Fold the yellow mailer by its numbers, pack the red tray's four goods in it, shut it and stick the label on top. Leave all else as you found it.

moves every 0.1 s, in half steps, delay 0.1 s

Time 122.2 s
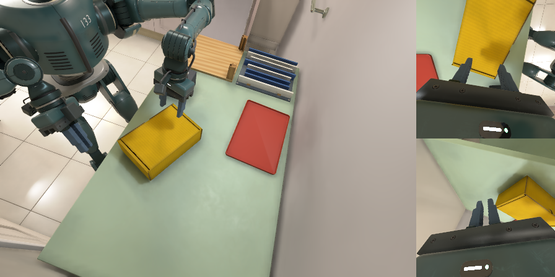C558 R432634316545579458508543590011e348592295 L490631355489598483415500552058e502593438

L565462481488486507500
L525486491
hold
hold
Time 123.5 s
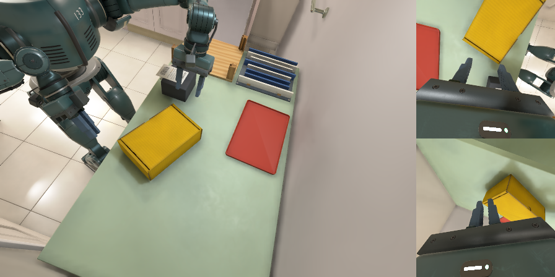C558 R435634333551579465493543590011e356592299 L494627379491597475405500533058e482593468

B465492556
B474494542
B484497525
hold
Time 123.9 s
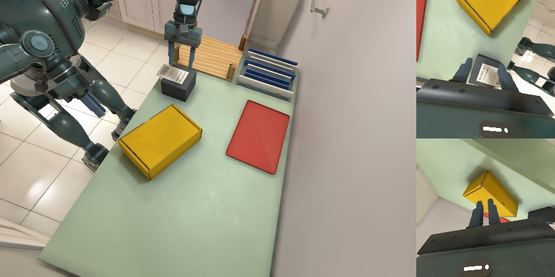C558 R434634348555579473480544588011e361592303 L486626403495596474402500518058e464593486

hold
hold
L500500500
hold
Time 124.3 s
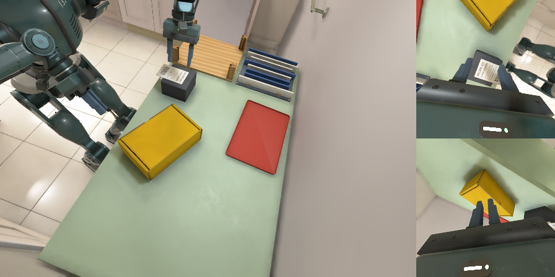C558 R435634349555579474480543588011e361592303 L486627404495597474402500518058e464593486

hold
hold
R511506546493490499518
R522512595485480497500
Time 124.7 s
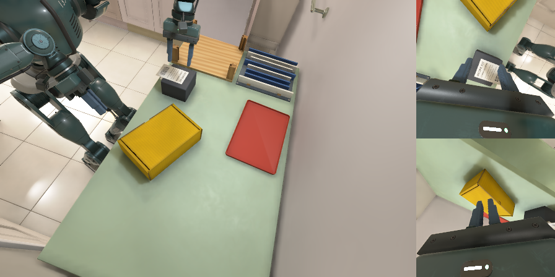C558 R435635352556578474478545587012e364591304 L486626404496597474402500518058e464593486

R529516621478468496500e618464566
R529516621472460495500e613468578
R527514617469456494500e604472587
R525516618469456494500e594478594
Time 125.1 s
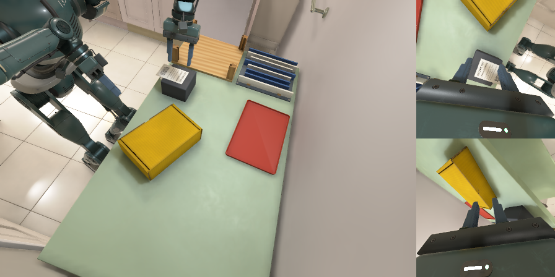C558 R441638377565572475459561568029e388585320 L486626404496597474402500518058e464593486

R527514617469456494500e582480601
R527516617469456494500e573488601
R527514617470456496500e560490602
R526516615470456496500e548492601
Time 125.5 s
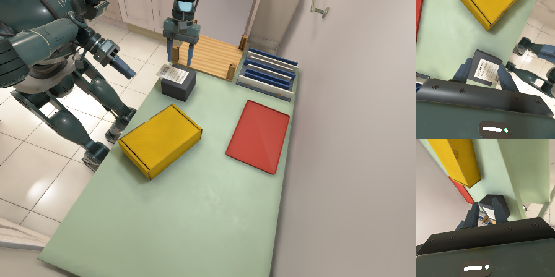C558 R447641401575564482445575537029e404582341 L486627404495597474402500518058e464593486

R524514612469454494500
R521512598472458495500
R516508567482472496500
R509504534
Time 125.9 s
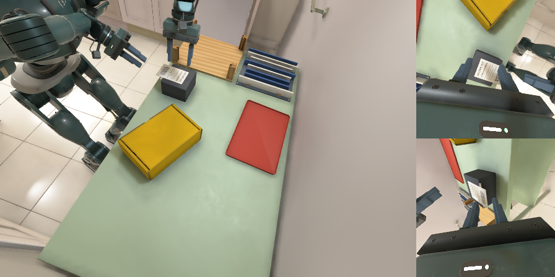C558 R452644421580559491442581506029e410581358 L486627404495597474402500518058e464593486

R502502512
hold
hold
hold
hold
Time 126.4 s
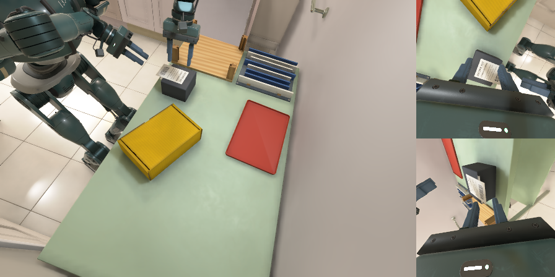C558 R452644423581559492442581506029e411581359 L486627404495597474402500518058e464593486

hold
R502500499
hold
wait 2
R515514499500500487500
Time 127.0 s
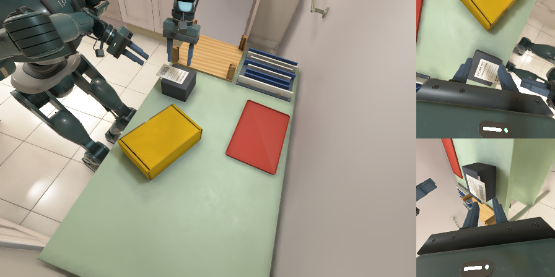C558 R453644422581559492442581506029e411581359 L486627404495597474402500518058e464594486

R530526500498498471500
R537534501497498465500
R537532501498498462500
R545524498498498462500
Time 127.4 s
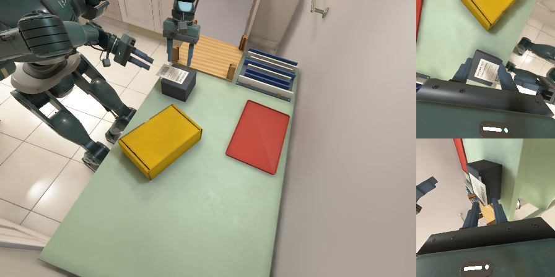C558 R460650422592539491461592504029e414586366 L486627404495597474402500518058e464593486

R551514497497498465500
R548506497498500476500
R538504498500500487500
R520502498
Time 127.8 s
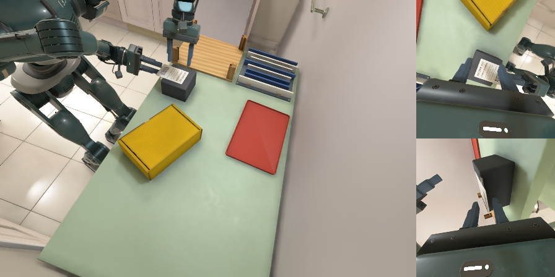C558 R469652421597521491479598502029e416591371 L486627404495597474402500518058e464593486

hold
R500500500
hold
R502500499500500500470
hold
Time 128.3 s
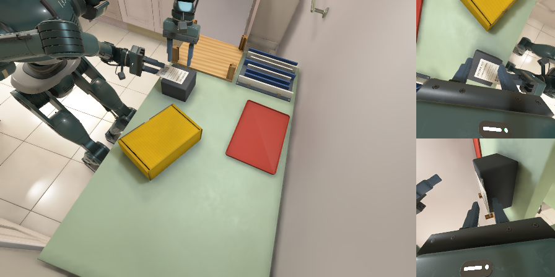C558 R470652421597521491480598502025e416591371 L486627404495597474402500518058e464593486

hold
hold
hold
hold
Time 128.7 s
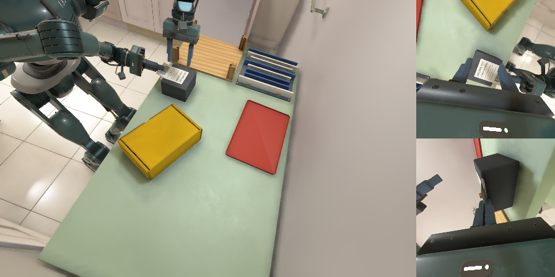C558 R470652421598520491480598503000e416592371 L486627404495597474402500518058e464593486

hold
hold
R494480501 L500500500500500500478
R490454499495498507500
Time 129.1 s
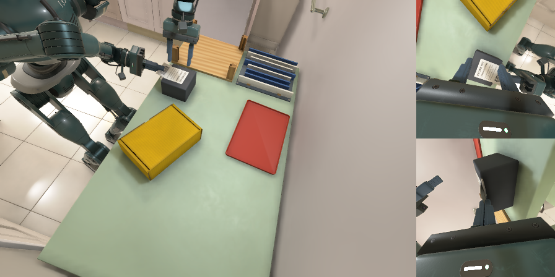C558 R470651421598520491480598504000e416591370 L486627404495597474402500518055e464594486

R483428493492488523500e463418452
R477418483487478539500e440400414 L503500496
R481428456486472546500e420408382 L515500478496502500500
R489450426488472550500 L529500457494506501500
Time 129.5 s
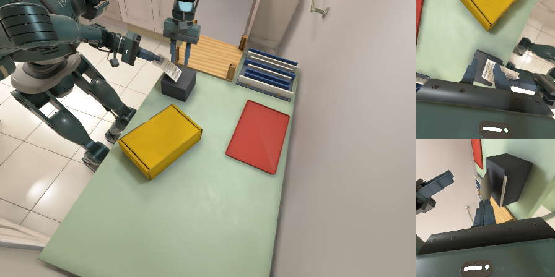C558 R466636417591541502459591493000e405574354 L487627402495596473402500518036e464594485

R498466408488472550500 L536500444492506502500
R500474407490472549500 L534502445492506502500
R501478413491474546500 L531502452491506500500
R502476419492476541500 L529502452491506500500
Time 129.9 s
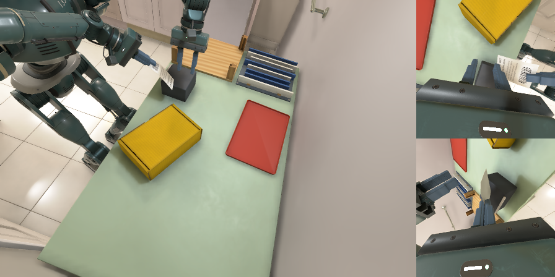C558 R465629398571569514434572477000e386566333 L494627391492595468403500523036e465595473

R501478422492476541500 L522502449491504500500
R502480415492474543500 L512504443492504502500
R500488411497468536500 L502504440491506500500
R502504408509462509500 L492506439491506500500
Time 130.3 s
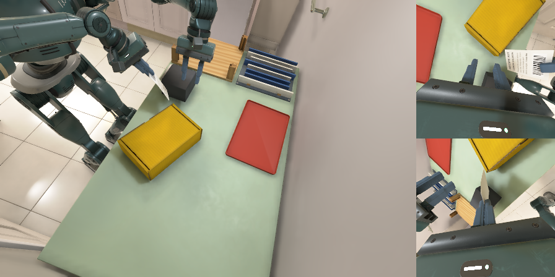C558 R466624381546586523423551461000e382573322 L497627380490592463404500527036e463597461

R508520405523460483500 L482506437491506500500e489502458
R511526403530460472500 L473508437491506500500e491500462
R513526402531460469500 L470508441489506501500
R513524402531462469500 L472508445490506503500
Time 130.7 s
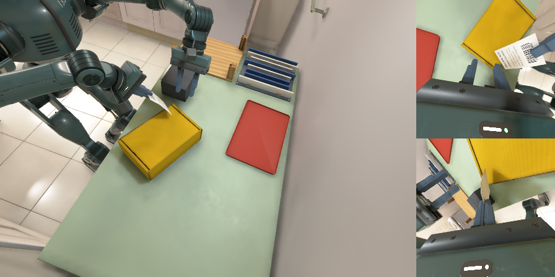C558 R468629360549571551445570454000e372595305 L492629367488590457405502531036e461598453

R513524402530462468500 L471506443490506503500
R511522407530460468500 L472508445492506502500
R511520424526466472500 L478508455492506502500
R507512455514482483500 L487504473
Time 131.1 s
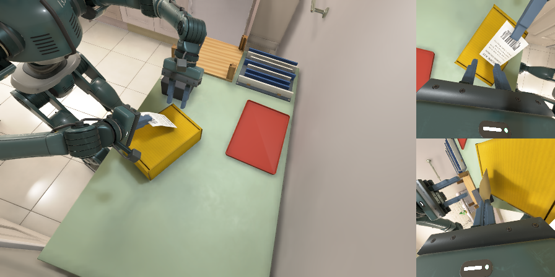C558 R470634340546548575474588460000e370614302 L486630356484587453406502535036e458600445

R503504480503494494500 L493500488
R500500496 L495500496499500498500
L500500500
hold
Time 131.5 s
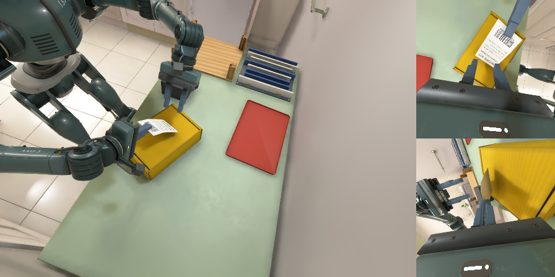C558 R470634337545545577477589461000e371616303 L486630354484586452407502535036e458601444

hold
R499528494 L496516493500514500500
R500556487e496520500 L494532485500526500500
R500566484e498524501 L492540481503528501500
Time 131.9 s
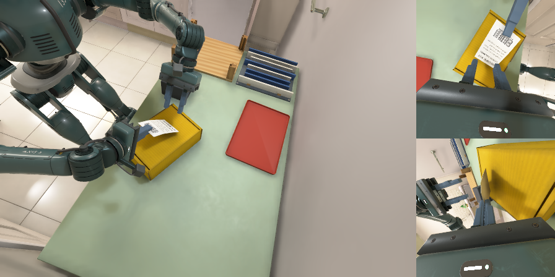C558 R470640336545546577477589461000e371618303 L485634353480586453410502544036e456602440

R500556487500502500500e500518500 L496532484502526499500
R498544492 L493534488500522500500
R499528494 L493554490
L495570496500504500500
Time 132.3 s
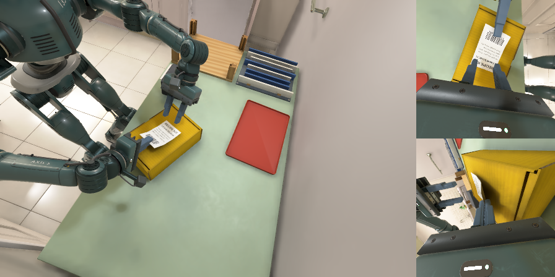C558 R470649334546545576477589461000e371621303 L483642350473586458418502556036e448605428

L501566502
L500546500
L499524498
hold
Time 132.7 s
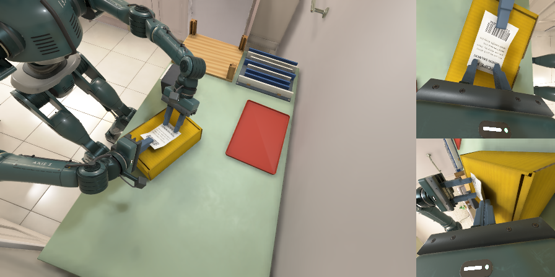C558 R470649334546546576477589461000e371621303 L484651350473586457418503557036e452611432

hold
hold
hold
R500500500500500500510
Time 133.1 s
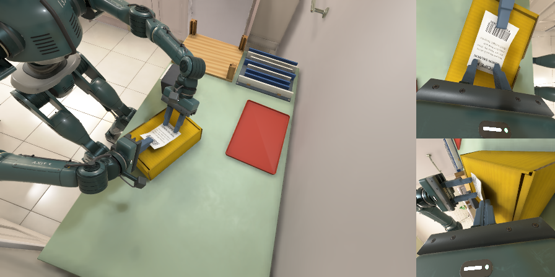C558 R470649334546546576476589461000e371621303 L484651350473586457418503557036e452611433

R500500500500500500508
hold
hold
hold
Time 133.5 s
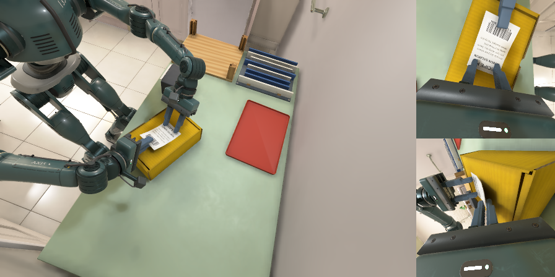C558 R470649334546546576476589461006e371621303 L484652350473586457418503557036e452611433

hold
R493500483489500506500 L500506500503494501500
R485498467479500511500 L499506498503488501500
R479496461475500513500 L499506498501484502500
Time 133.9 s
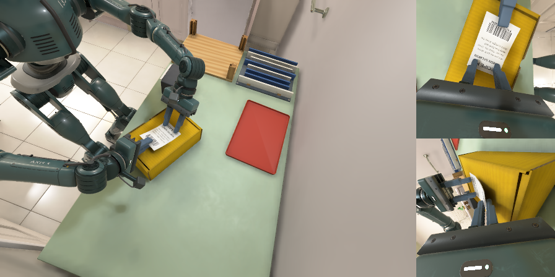C558 R468649331544553573473585455006e370619302 L483652350475587456415503553036e454612434

R477498462476504515500 L499506498501486502500e514498517
R469500460476522520500 L499506498502486504500
R459502458479542520500 L499506498504486503500
R454502457478554519500
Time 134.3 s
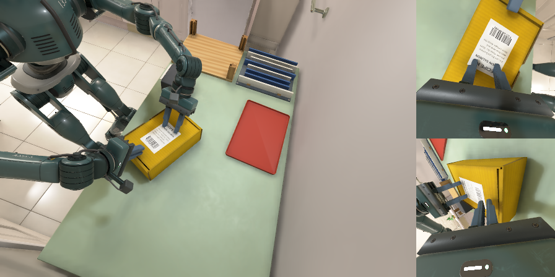C558 R461649323546569556455572448006e362612300 L483652349479586454411501545036e456611438

R454504457480554518500 L498506501501496502500
R459510463483552518500e446470493
R470522473486546517500e464478497
R491536496490528510500e491486500 L498506501503500501500
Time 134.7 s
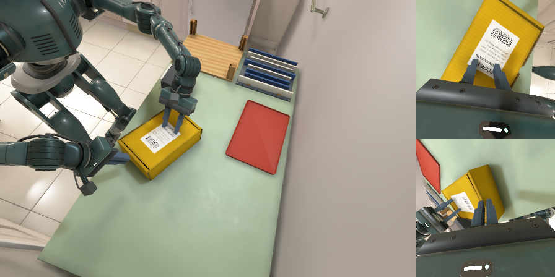C558 R453651316552580529430560461006e350606298 L483652349479586453410502543036e457611439

R509546513e514502501 L497506499503498501500
R515532515 L484506484501490502500
R507512505 L468506467499482503500
L456506456497482504500
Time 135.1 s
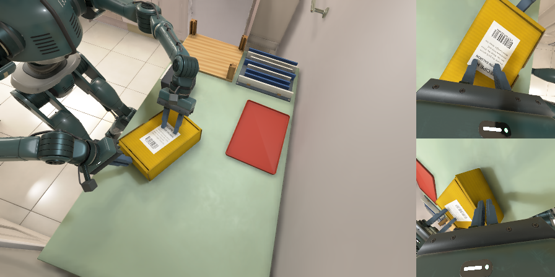C558 R454657318551582525427557463005e352607298 L481652347483586452407502537036e457611440

L451506452496484505500
L453506451495490503500
L452506449495494503500
L450506450495498503500
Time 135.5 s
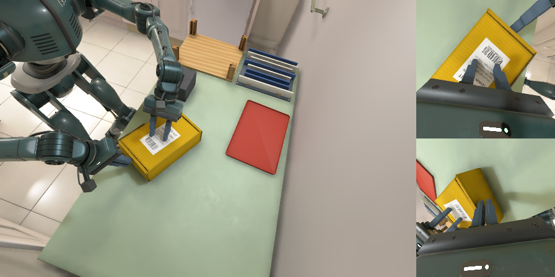C558 R454657318551582525427557463005e352607298 L472652337486584448404502528036e455611437

R504500503502500499500 L455502454496500505500
L470484471496498505500
L489464488495494503500e501478502
L503466501
